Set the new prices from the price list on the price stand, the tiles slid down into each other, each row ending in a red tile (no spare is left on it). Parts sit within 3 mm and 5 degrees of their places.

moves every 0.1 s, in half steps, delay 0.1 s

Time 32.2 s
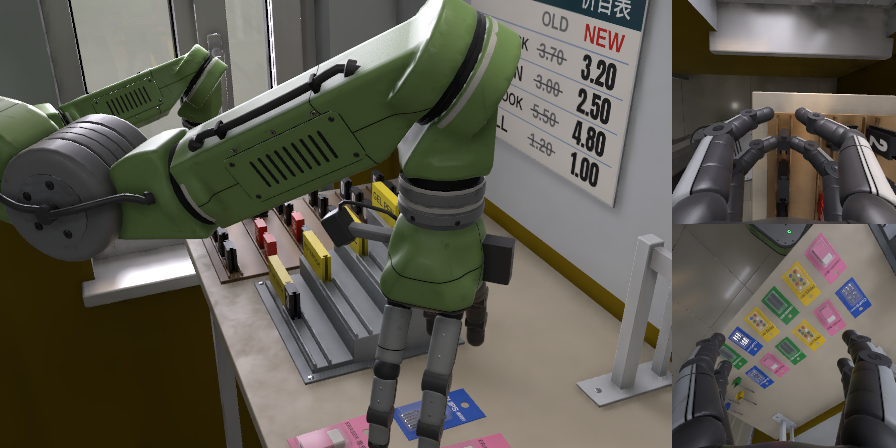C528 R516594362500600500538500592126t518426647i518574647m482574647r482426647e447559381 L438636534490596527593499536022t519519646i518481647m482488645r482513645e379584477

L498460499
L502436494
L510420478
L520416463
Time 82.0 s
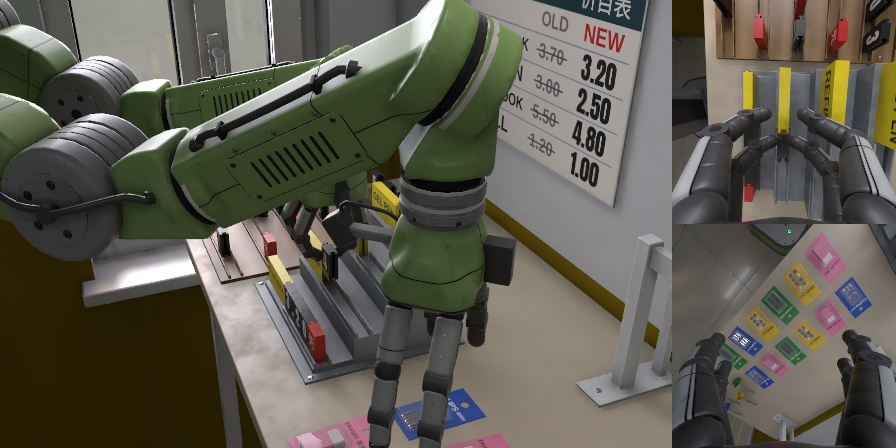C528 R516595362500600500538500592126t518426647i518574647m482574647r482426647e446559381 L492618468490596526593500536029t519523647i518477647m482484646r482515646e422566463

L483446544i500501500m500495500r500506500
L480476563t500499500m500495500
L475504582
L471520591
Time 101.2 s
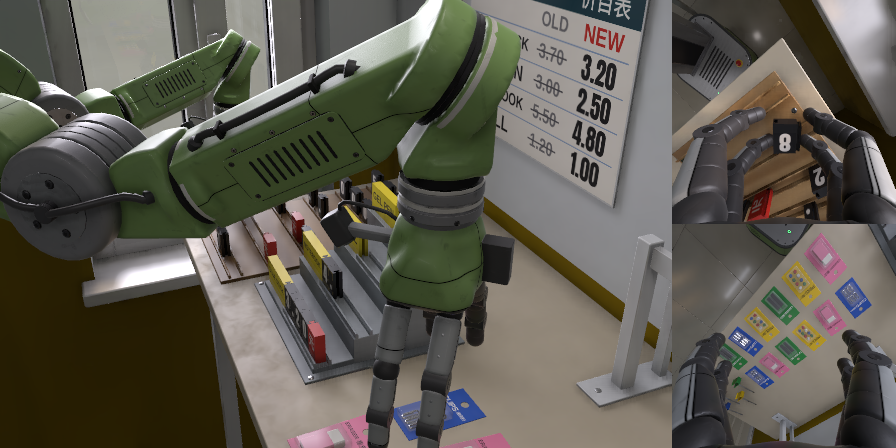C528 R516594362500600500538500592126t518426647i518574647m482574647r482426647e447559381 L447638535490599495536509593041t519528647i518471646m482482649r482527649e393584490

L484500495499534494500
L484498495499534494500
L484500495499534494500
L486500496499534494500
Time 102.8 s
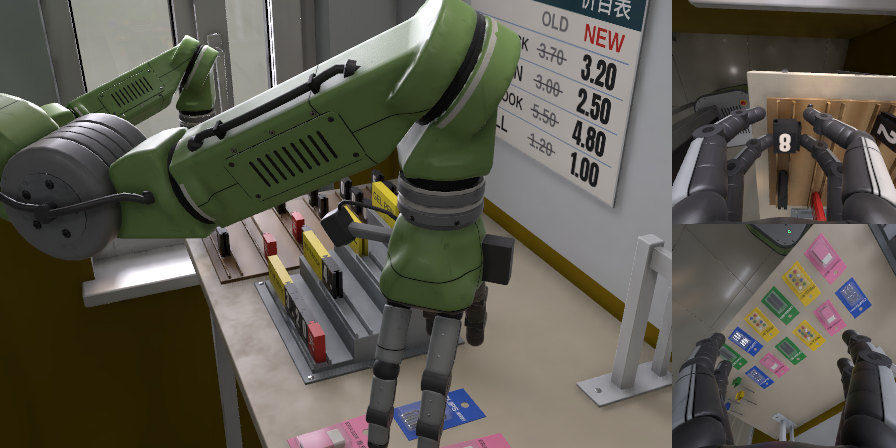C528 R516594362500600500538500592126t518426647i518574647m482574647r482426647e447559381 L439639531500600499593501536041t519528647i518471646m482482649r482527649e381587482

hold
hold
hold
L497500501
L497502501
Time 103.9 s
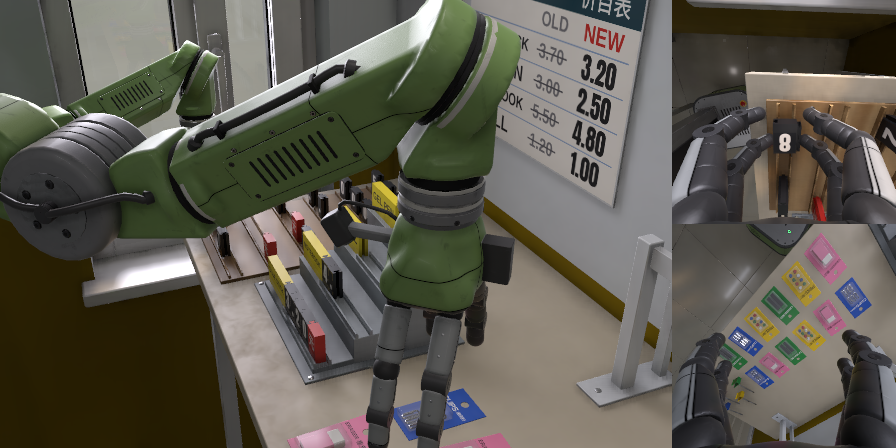C528 R516594362500600500538500592126t518426647i518574647m482574647r482426647e447559381 L439640531500600499593501536041t519528647i518471646m482482649r482527649e381587481

Lm500501500r500499500
L498500499501500498500t500501500i500499500m500499500r500501500
Lt500502500i500498500m500498500r500502500
L498498499502500501500t500503500i500497500m500498500r500502500
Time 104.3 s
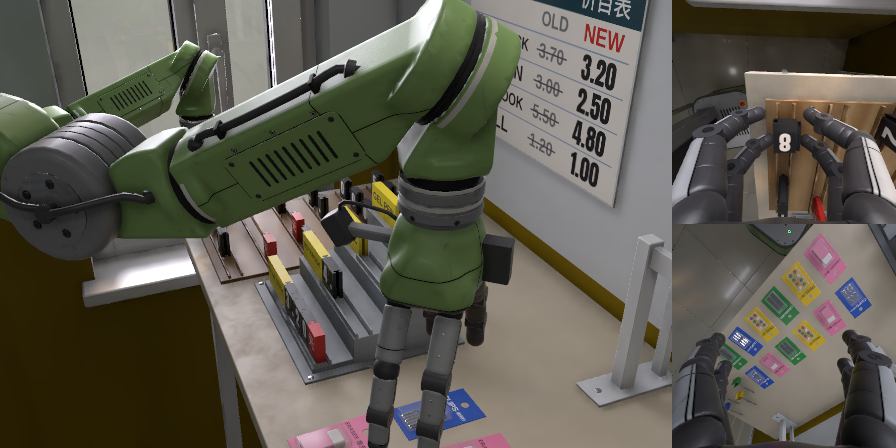C528 R516594362500600500538500592126t518426647i518574647m482574647r482426647e447559381 L439641531500600500593500536042t519529647i518471646m482480649r482528649e381587481

L500496500506500502500t500504500i500496500m500497500r500503500
L503496499512500503500i500496500m500494498r500506498
L503496495517500507500t500501500i500498500m500490498r500503498
L503494492524500511500t500498500i500501500m500491498r500501498
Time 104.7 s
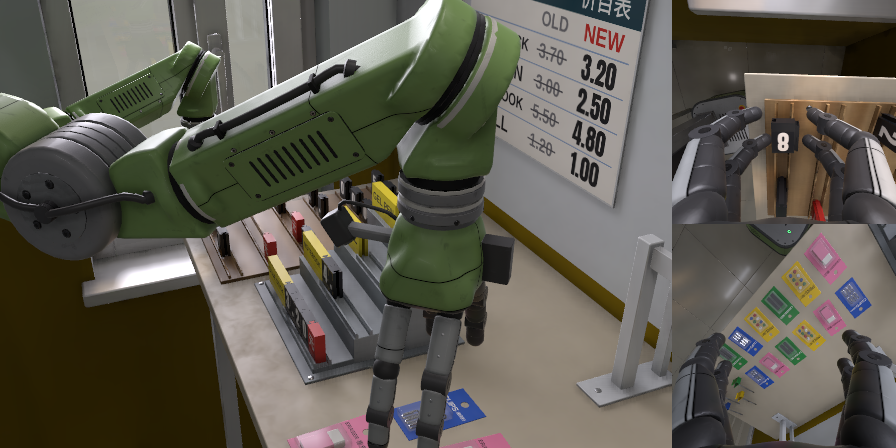C528 R516594362500600500538500592126t518426647i518574647m482574647r482426647e447559381 L440640531498600506593500536050t519533647i518467646m482476648r482532648e381587480

L503494492530500513500i500503500m500495499r500499499
L504494491533500512500r500498499
L502494489534500513500
L502496489534500513500
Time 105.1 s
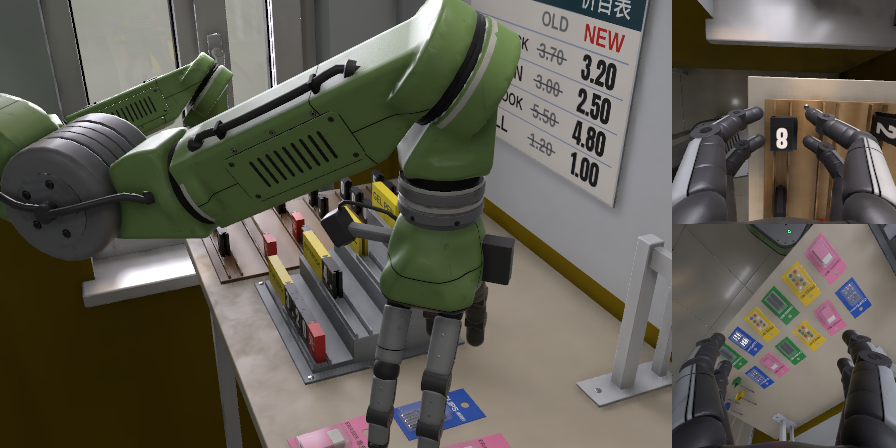C528 R516594362500600500538500592126t518426647i518574647m482574647r482426647e447559381 L440638530488594531593500536045t519531647i518469646m482469647r482531647e380588476

L502498489534500513500
L502500489536500511500
L503500488536500511500
L503502488534500513500
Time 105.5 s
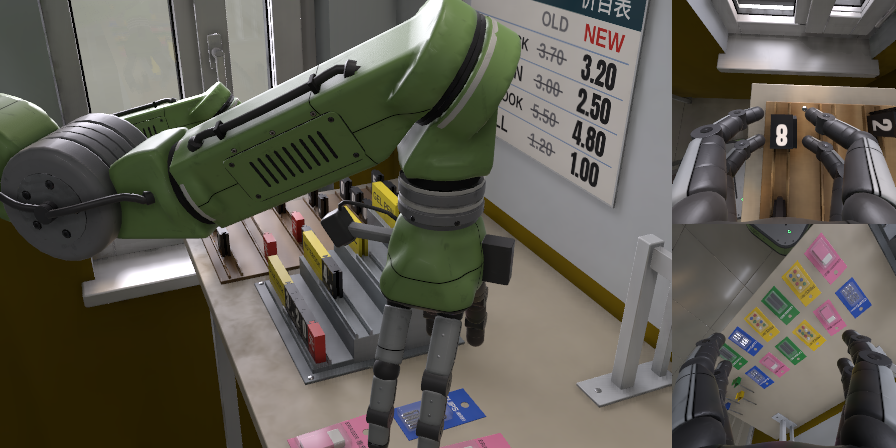C528 R516594362500600500538500592126t518426647i518574647m482574647r482426647e447559381 L441638528479581555593499536045t519531647i518470646m482469647r482531647e380589473

L502504489533500515500
L501504491530500513500
L501504491525500509500
L502500494520500506500
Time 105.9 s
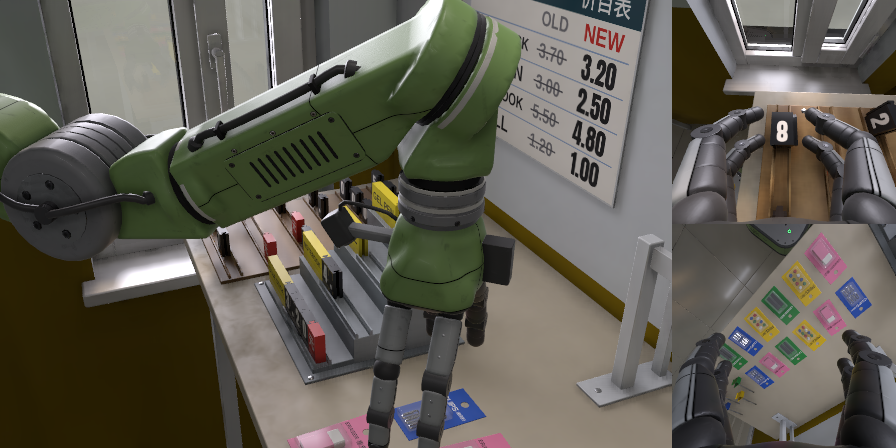C528 R516595362500600500538500592126t518426647i518574647m482574647r482426647e447559381 L442638526473564571593500536045t519531647i518470646m482469647r482531647e383589472

L498502496514500504500
L497502498508500503500
hold
hold
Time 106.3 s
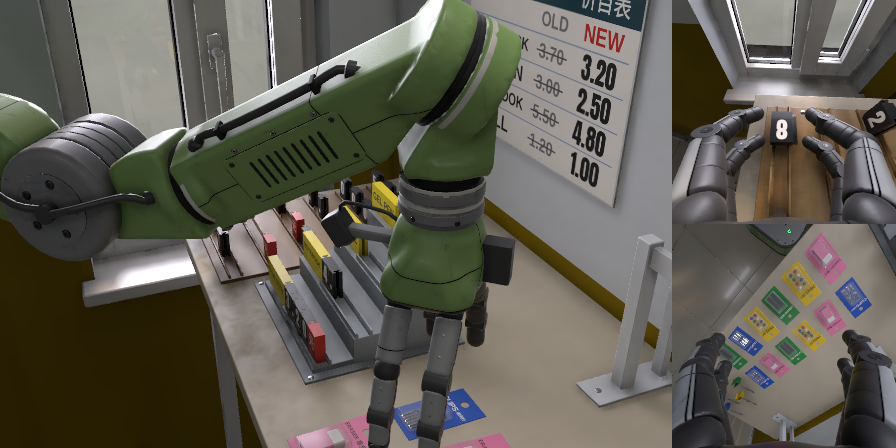C528 R516595362500600500538500592126t518426647i518574647m482574647r482426647e447559381 L442638526471558576593499536045t519531647i518470646m482469647r482531647e384589471

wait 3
L499498502
L498498503
hold
hold
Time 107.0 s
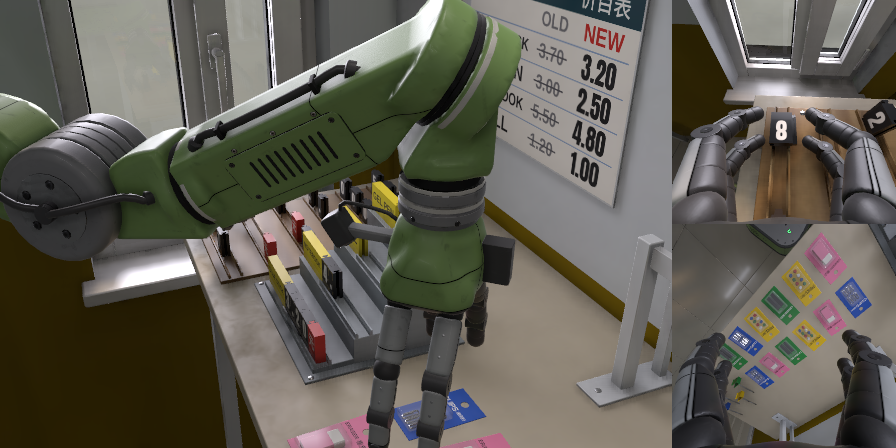C528 R516595362500600500538500592126t518426647i518574647m482574647r482426647e447559381 L442638526471558576593500536045t519531647i518470646m482469647r482531647e384589471

hold
Lm500510501r500490501
hold
Lm500511500r500490500
Lm500511499r500488499
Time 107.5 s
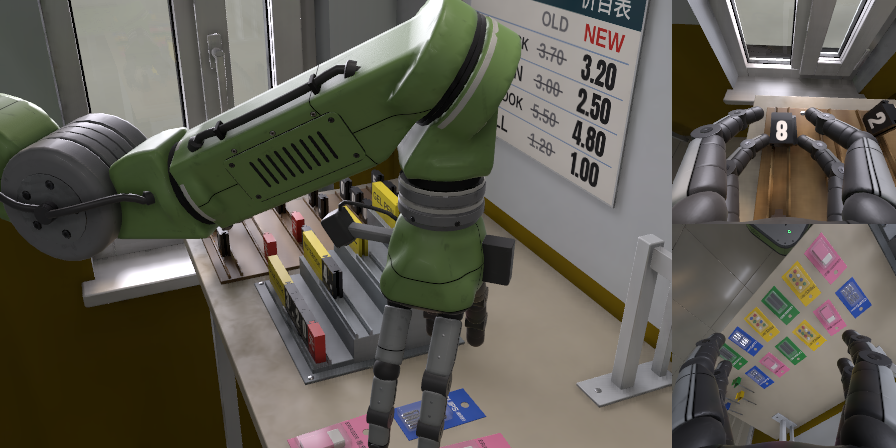C528 R516595362500600500538500592126t518426647i518574647m482574647r482426647e447559381 L442638526471558576593500536045t519531647i518470646m482477648r482523648e384589471

Lm500513498r500488499
Lr500487498
Lr500487497
hold
L496500502
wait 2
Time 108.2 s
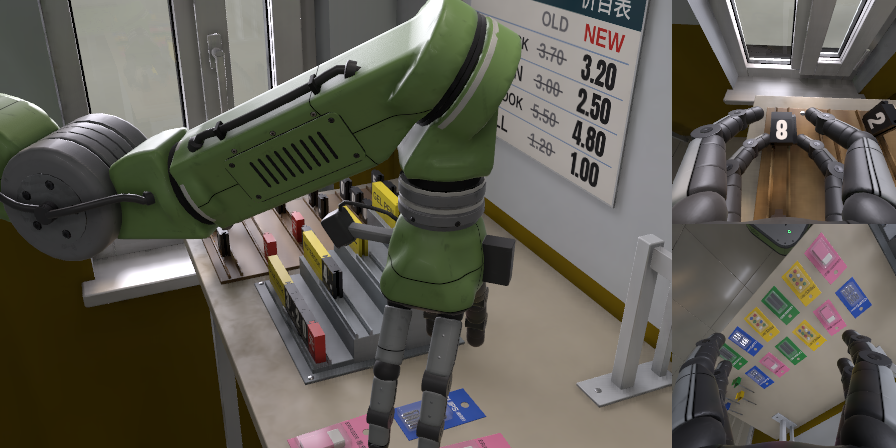C528 R516595362500600500538500592126t518426647i518574647m482574647r482426647e447559381 L442638526471559576593499536045t519531647i518470646m482478649r482522649e384589471

hold
L497494501
L497488501
L497476501
L497462501
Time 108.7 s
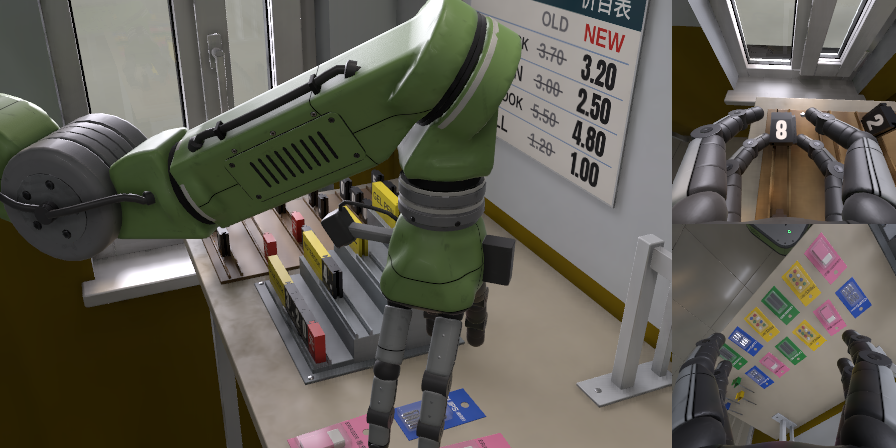C528 R516595362500600500538500592126t518426647i518574647m482574647r482426647e447559381 L442636526471559576593500536045t519531647i518470646m482477649r482522649e384589471

L498452499
L498446499501500498500
L498448499
L497458498501498496500
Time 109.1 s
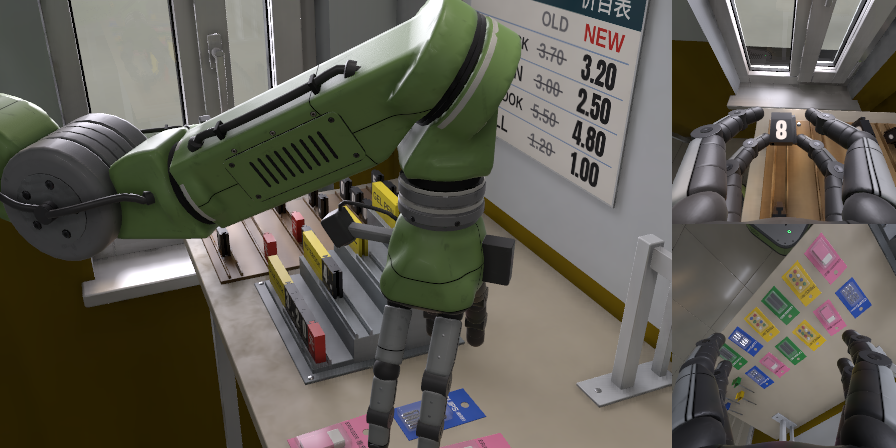C528 R516595362500600500538500592126t518426647i518574647m482574647r482426647e447559381 L442626526472559576593498536045t519531647i518470646m482477649r482522649e383588471

L498470492499496487500
L497480486498494482500
L496490481497490476500
L495498475495488471500
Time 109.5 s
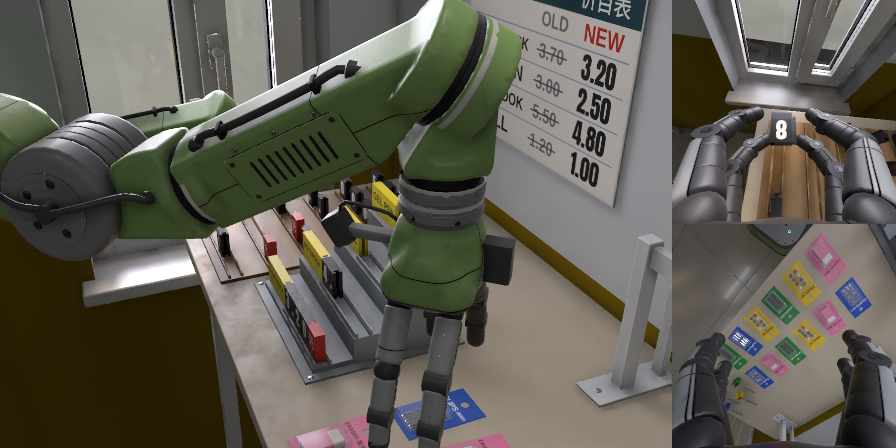C528 R516595362500600500538500592126t518426647i518574647m482574647r482426647e447559381 L442620523477564574591487540045t519531647i518470646m482477649r482522649e380587471

L496500473493486467500
L497502472492486466500
L497502472492484466500
L497502472492484466500
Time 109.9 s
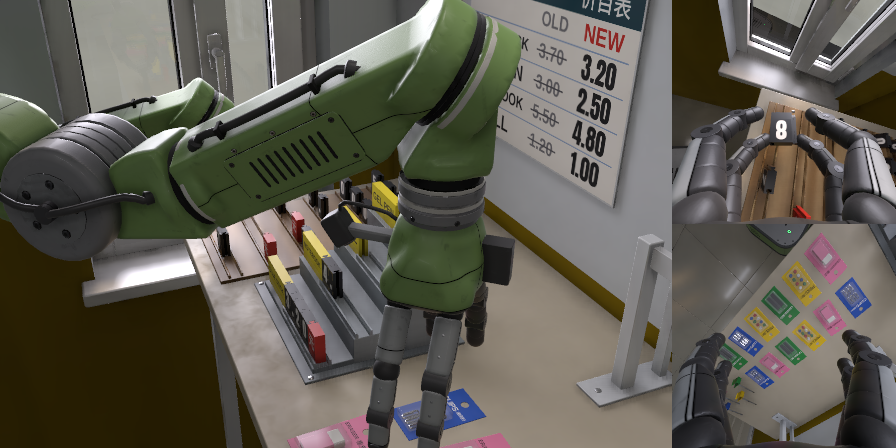C528 R516595362500600500538500592126t518426647i518574647m482574647r482426647e447559381 L442621516487572568580467551045t519531647i518470646m482477649r482522649e374588470

L497502472492484466500
L495504471490484467500
L498504470489484466500
L498502470488482468500
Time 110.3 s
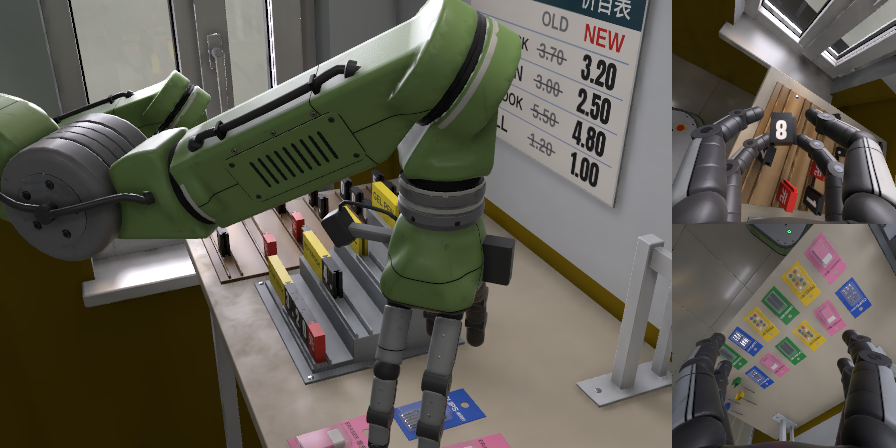C528 R516595362500600500538500592126t518426647i518574647m482574647r482426647e447559381 L442622509498579562563453562045t519531647i518470646m482477649r482522649e368590470

L498504470488482468500
L500504471488482468500
L500504471485482468500
L498504470484482470500
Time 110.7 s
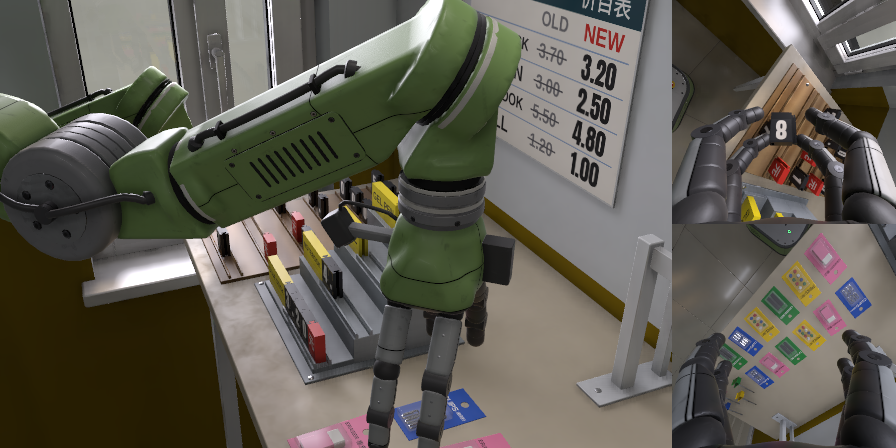C528 R516595362500600500538500592126t518426647i518574647m482574647r482426647e447559381 L443623503510584554541447574045t519531647i518470646m482477649r482522649e362590470

L499504468484482470500
L499504468484482470500
L499504468484482470500
L501504469483482472500
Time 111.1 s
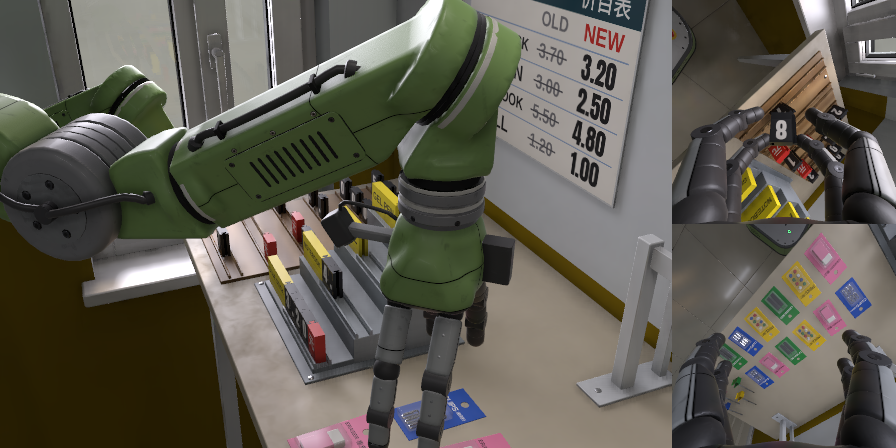C528 R516595362500600500538500592126t518426647i518574647m482574647r482426647e447559381 L444624495522586546518450585045t519531647i518470646m482477649r482522649e356590470

L501504469481480471500
L502504468480480472500
L502504468480482472500
L502502468477482473500
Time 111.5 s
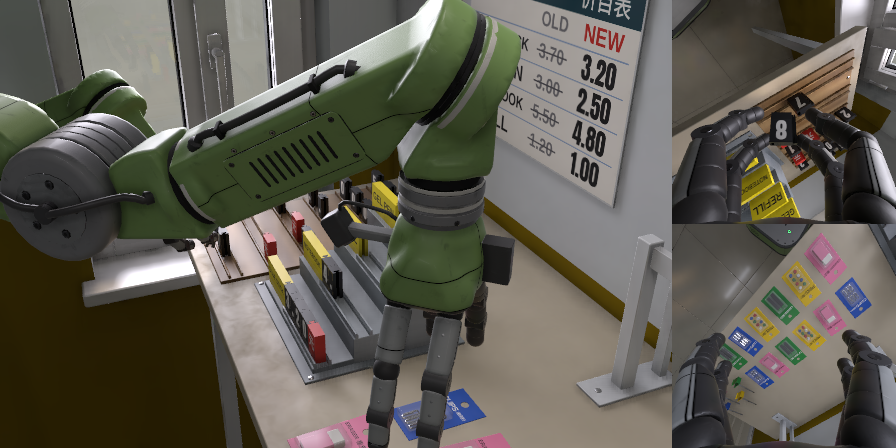C528 R516595362500600500538500592126t518426647i518574647m482574647r482426647e447559381 L445625488533586538496461592045t519531647i518470646m482477649r482522649e350590471

L502502468477482473500
L502504468477482473500
L504504469476482475500
L504502469477482477500
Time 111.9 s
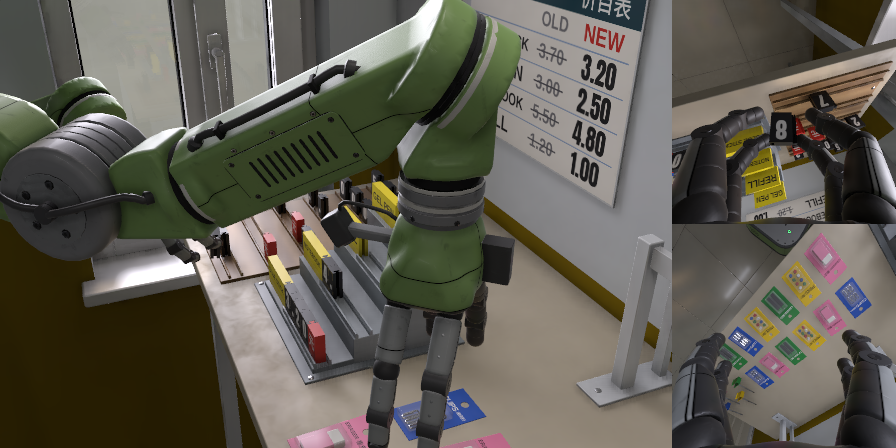C528 R516594362500600500538500592126t518426647i518574647m482574647r482426647e447559381 L446626481545584529477480595045t519531647i518470646m482477649r482522649e343589473

L502502472478484478500
L501504477481488482500
L502510482486492488500
L501516488491494492500
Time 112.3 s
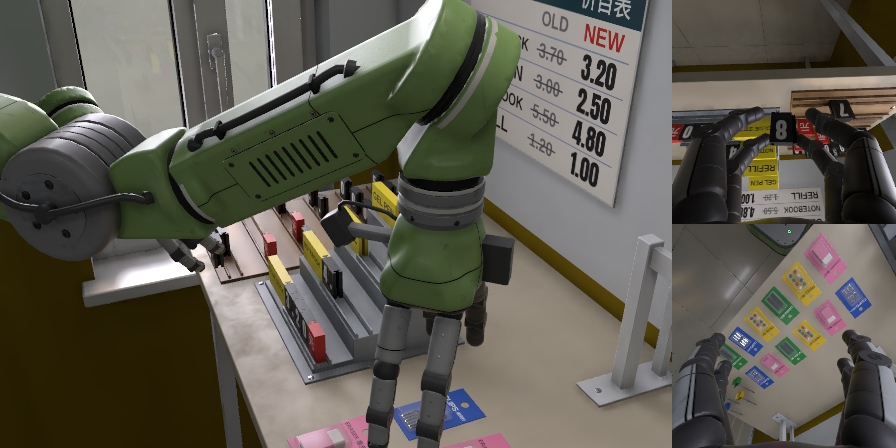C528 R516594362500600500538500592126t518426647i518574647m482574647r482426647e447559381 L448627475553582522466497594045t519531647i518470646m482477649r482522649e339588475

L501526496
L498534499
L497536501
L497532501
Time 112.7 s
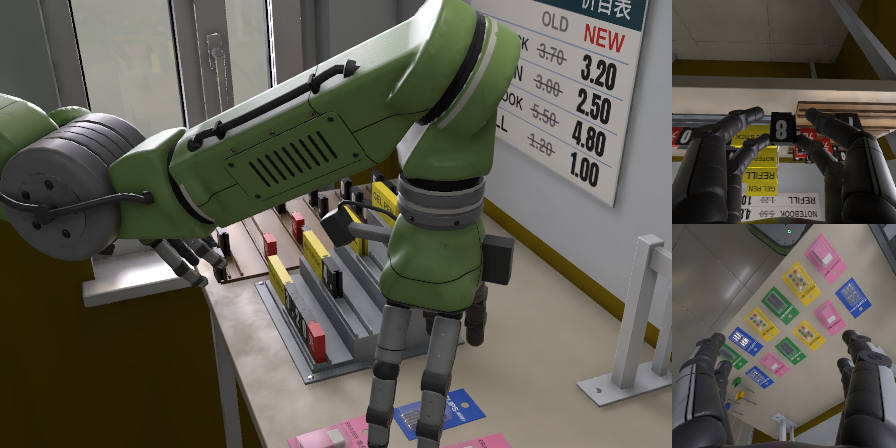C528 R516594362500600500538500592126t518426647i518574647m482574647r482426647e447559381 L448634475554581522464499593045t519531647i518470646m482477649r482522649e338588475

L498522499
L498514499498500499500
hold
hold
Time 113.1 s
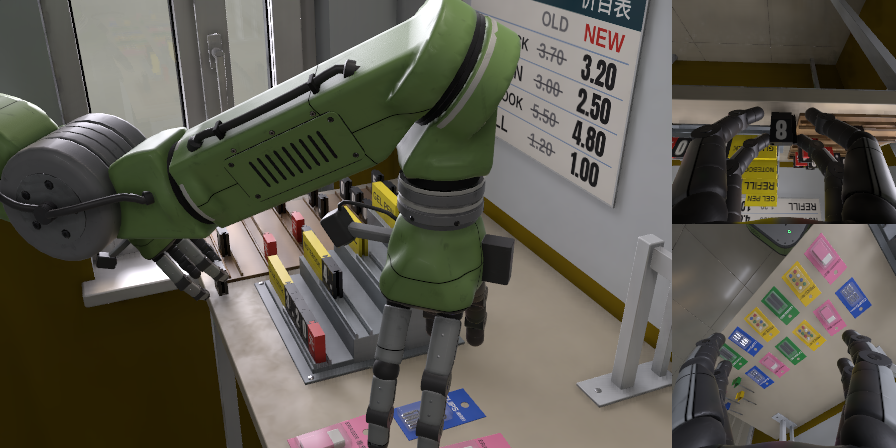C528 R516594362500600500538500592126t518426647i518574647m482574647r482426647e447559381 L448638475555581521464500593045t519531647i518470646m482477649r482522649e338588475

hold
L499500502
L499504502
L497508501
L497508501
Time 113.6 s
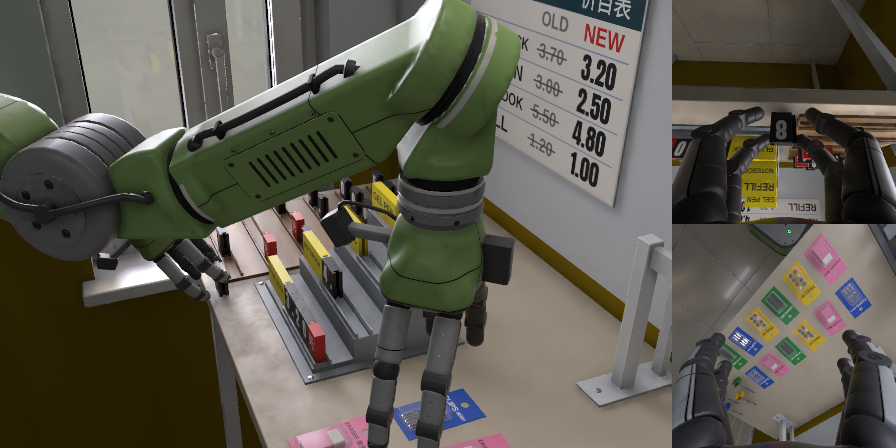C528 R516594362500600500538500592126t518426647i518574647m482574647r482426647e447559381 L448639475555581521464500593045t519531647i518470646m482477649r482522649e338588475

hold
L498502499
L498502499
hold
